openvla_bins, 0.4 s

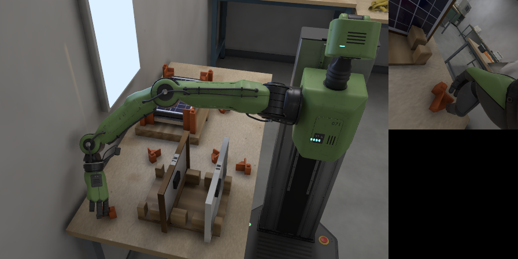R -311 263 1143, -18 80 57, 34 59 -73, 24, tips 15 28 124, 24 66 125, 6 66 125, -10 40 66. Base. Camera 972, 0 -77 -64

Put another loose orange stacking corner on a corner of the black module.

128 130 130 129 127 131 63 128 128 128 128 128 128 128 128 128 128 128 128 128 128 128
